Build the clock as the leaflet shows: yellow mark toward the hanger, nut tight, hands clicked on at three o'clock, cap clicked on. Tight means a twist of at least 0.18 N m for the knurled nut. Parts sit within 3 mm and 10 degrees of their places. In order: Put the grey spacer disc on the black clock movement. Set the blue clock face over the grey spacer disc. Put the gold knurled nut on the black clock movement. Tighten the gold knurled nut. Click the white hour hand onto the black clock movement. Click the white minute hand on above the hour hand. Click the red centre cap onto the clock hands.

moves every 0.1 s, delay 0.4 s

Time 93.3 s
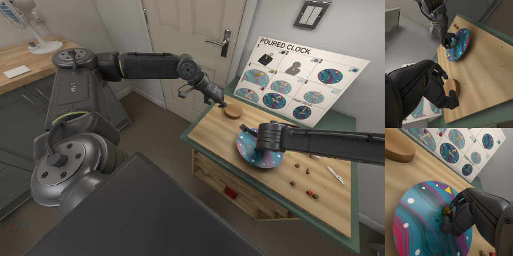C553 R571618316499600501588501547011t514522591i514555592m505538553r491535547l482535543e599535262 L526598354519594526411506545018t514482590i514439591m505463562r492466555l482467550e426550338

hold
hold
R500499498500502500500
hold
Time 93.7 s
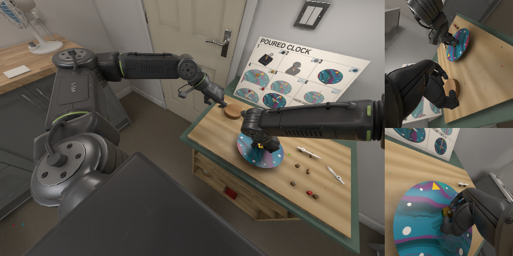C553 R571618316500600500600500497011t514522591i514555592m505538553r491535547l482535543e585528270 L526598354519594526411506545018t514482590i514439591m505463562r492466555l482467550e426550337

hold
hold
R500499499500498500500t500503499i501495498
R500499499500494500500t500501500i500499500e499496499
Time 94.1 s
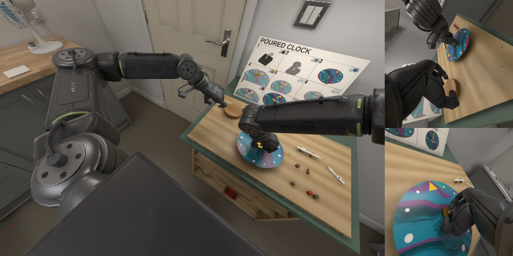C553 R570617316500600500600500492011t514522591i514555592m505538553r491535547l482535543e584528271 L526597354519594526411506545018t514482590i514439591m505463562r492466555l482467550e426550337

R501498499500484500500t500499500i500501500
R501496499500473500500t500498500i500502500
R502496499500458500500t500497500i500502499
R501496499500446500500t500497500i500503499e530494476
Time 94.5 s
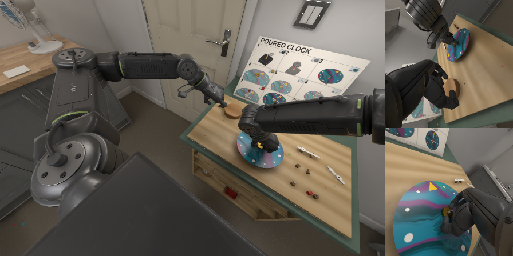C553 R570617316500600500600500496011t514522591i514555592m505538553r491535547l482535543e584528270 L526597354519594526411506545018t514482590i514439591m505463562r492466555l482467550e426550337

R501497499500439500500t499495500i499506500m500499503r500499502l500499502e545505467
R500498499500436501500t499497500i499505500m500500505r500499505l500499503e554516459
R500499499500435501500m500500505e555524454
R500500499501434501500m500500505l501498503e550526451
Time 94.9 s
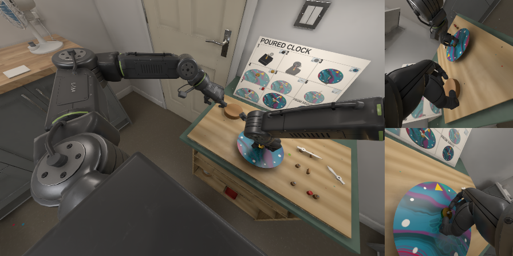C553 R571616316500600500593500537015t514520591i514558592m505538553r491535547l482535543e589524266 L526597354520594526411506545018t514482590i514439591m505463562r492466555l482467550e426550337

R500500499501434500500m500500504r500500502l501498503e541524454
R501500499501436501500m500499504r500500502e530521462
R501499499501444501500e519512473
R501499500501453502500m500500501r500500502
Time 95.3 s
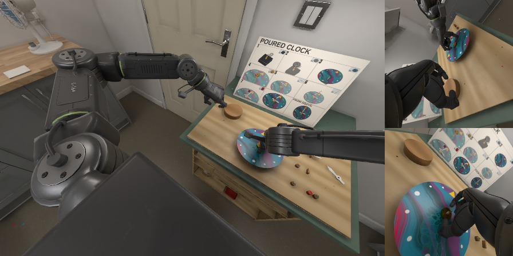C553 R570616316500600498541501591021t514517591i514562592m505537558r491534552l482533546e606530252 L526598354519594526411506545018t514482590i514439591m505463562r492466555l482467550e426550338

R501498501502460501500l500501501e499494498
R501498503502462501500e505514497
R500498502501460501500r500500501
R500499500501457501500
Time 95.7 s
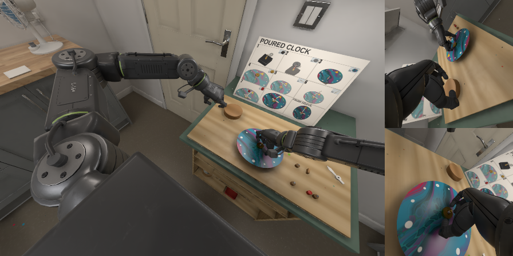C553 R570617316501600498467502594020t513516591i514562592m505536562r491534554l482532549e614534242 L526598354519594526411506545018t514482590i514439591m505463562r492466555l482467550e426550338

R500499498501450501500
R499499498500443501500e495544516
R498500498500442502500
R497501499500445502500t500501500i500499500
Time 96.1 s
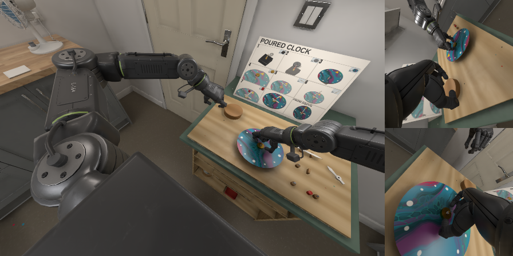C553 R571616317501600499432502574020t513516591i514563592m505537562r491534555l482533550e616542240 L526598354519594526411506545018t514482590i514439591m505463562r492466555l482467550e426550338

R498502499500456501500t501505500i501495500e481515531
R498503499500468500500
Ri501495500
R500501499500495499500i500495500
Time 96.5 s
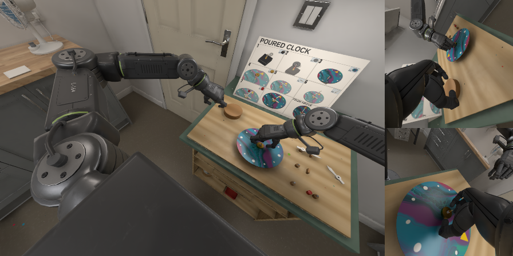C553 R570617317500600500400500510020t514517591i514562592m505537562r491534555l482533550e614555246 L526598354519594526411506545018t514482590i514439591m505463562r492466555l482467550e426550337

R501500498500508499500t500501500i500495500
R501500499500519500500t499497500i500495500
R501500499500532500500t499500499i500498499e514492478
R501500499501543500500t500503499i501496498m500500498r500500498l500500499
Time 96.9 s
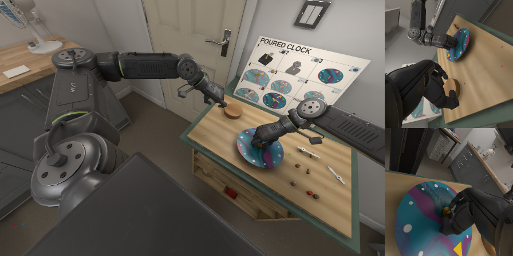C553 R570617317500600500400500490012t514521591i514556592m505537562r491534555l482533550e610557252 L526597354519594526411506545018t514482590i514439591m505463562r492466555l482467550e426550337

R502500499501550500500t501507498i501494497m500500497l501500498
R502499498501553500500t501505498i501494497r500500497e512472476
R502499498501551501500m500500497l501501498
R501499498501545501500r500500498l501500498e496454498
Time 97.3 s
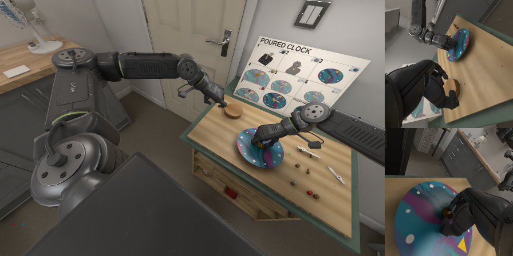C553 R570617317501600500402501521012t513521590i515555592m505537562r491534555l482533550e614554246 L526597354519594526411506545018t514482590i514439591m505463562r492466555l482467550e426550338

R501499498501540501500m500500497r500500498l500500498e489449505
R500499497500537501500r500500498l500500498e490465506
R499499497500537501500e500497498
R499499497500538501500t499503499m500500498r500500498l500500498
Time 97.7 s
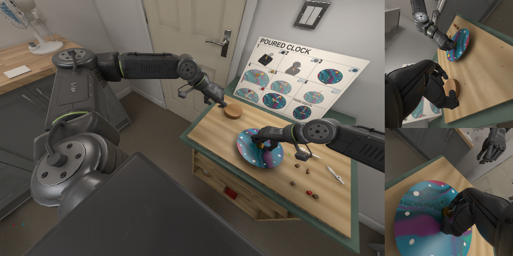C553 R571618317501600500436501577011t515523590i514555592m505537558r492534552l483533547e616544240 L526598354519594526411506545018t514482590i514439591m505463562r492466555l482467550e426550338

R501499498501543500500
R501499499502549500500
R501499499502553500500m500501498r500501498l500501499
R500499499501555500500e487512527
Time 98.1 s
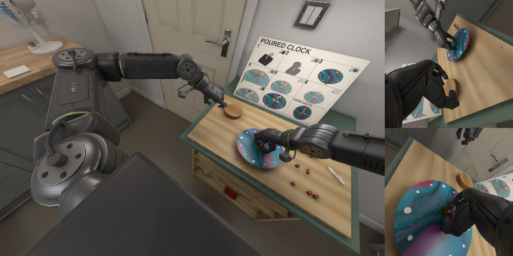C553 R570618316500600499475501597011t514523590i514555592m505537555r492534550l482533545e615538240 L526597354519594526411506545018t514482590i514439591m505463562r492466555l482467550e426550337

R500499498500555500500e478497537
R499499498500555499500e469480544
R499499498500555499500e460471547
R500499498500555498500e451464547
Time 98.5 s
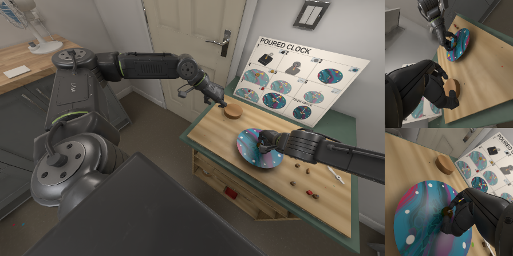C553 R571618316499600500528501596011t514523590i514555592m505538553r492535548l482534543e615546244 L526597354519594526411506545018t514482590i514439591m505463562r492466555l482467550e426550338

R500499498499555499500e448467543
R500499498499555499500e447470537
R500499498499549499500e452479530
R500499498499542499500e460485522
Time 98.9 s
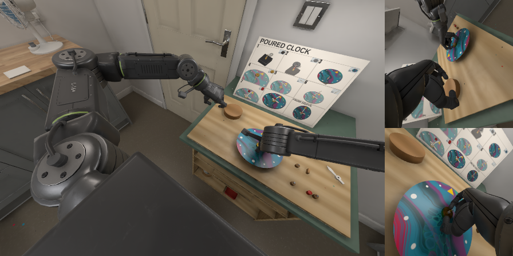C553 R570618316499600500585501553011t514522590i514555591m505538553r492535548l482534543e603538259 L526598354519594526411506545018t514482590i514439591m505463562r492466555l482467550e426550338

R500498498500528499500
hold
hold
hold
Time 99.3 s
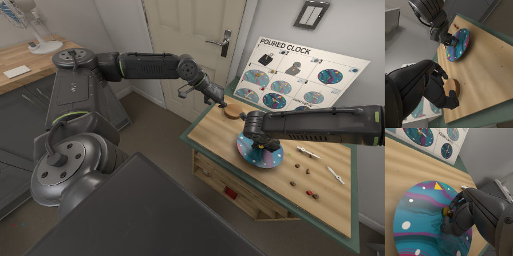C553 R571618316500600500600500500011t513522590i514555592m505538553r492535548l482534543e587529269 L526598354519594526411506545018t514482590i514439591m505463562r492466555l482467550e427550338

hold
R500500498499498500500t501503499r500501499l500501500
R500499499499494500500t500501499i500498499
R500498499500484500500t500499500i500501500r500499500l500499500e502492496
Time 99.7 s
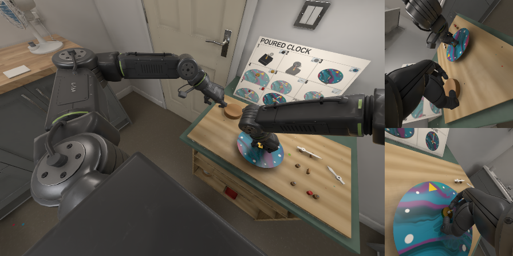C553 R571617316500600500600500492011t513522591i514555592m505538553r492535548l482534543e584528270 L526597354519594526411506545018t514482590i514439591m505463562r492466555l482467550e426550337

R501497499500472501500r500499501l500499500
R501497499500456501500t499498500i500502500
R501498498500443501500t499497500i499503500e537499472
R500498499500434500500t499495500i499505500e554515462
R500499499501431500500t500496500i499505500m500499504r500500503l501499502e560524454
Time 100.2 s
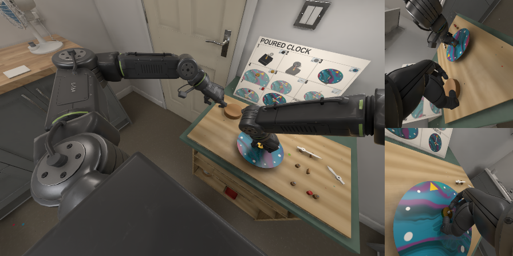C553 R571617316500600500600500509013t513522591i514556592m505538553r492534548l482534543e585526269 L526598354519594526411506545018t514482590i514439591m505463562r492466555l482467550e426550337

R501499500501431500500t501498500m500498506r500499503l501499504e554524451
R501499499501431501500m500499506r500499506e545522451
R500499499500431501500m500500505e535517456
R500499499501432501500m500500504r500501503l500500501e520505470
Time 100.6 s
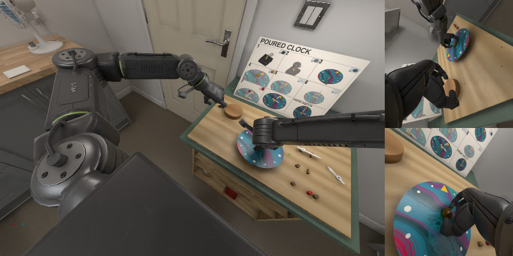C553 R571617316500600499569501573019t512517591i514560592m505538554r492534549l482534544e600528258 L526598354520594526411506545018t514482590i514439591m505463562r492466555l482467550e426550338

R500499499502444501500r500500502l500500501
R500498500502457502500r500500501l500500501e489475504
R501498502502468501500l500500501e491485507
R501497503502472501500l500500501
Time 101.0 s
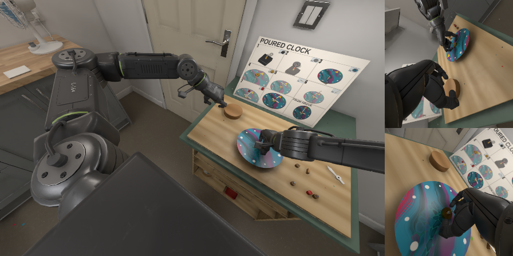C553 R570617316501600497504503600020t513517591i514562592m505536560r492533554l482533547e612533244 L526598354520594526411506545018t514482590i514439591m505463562r492466555l482467550e426550338

R500498502502470500500l500500502e521548486
R500500499500458500500
R501500498500447501500
R500499498500444502500
